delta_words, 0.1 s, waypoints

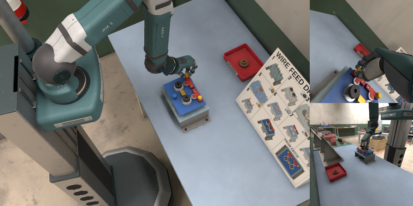R -10 1148 794, 7 100 4, 85 -8 52, 6, tips 15 35 124, 25 56 126, 6 57 125. Base. Camera 2138, -10 86 50, 99 12 0

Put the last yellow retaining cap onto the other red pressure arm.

R down 4 tipaway 0 close 6t502516494i498491497m500494497 B500500500
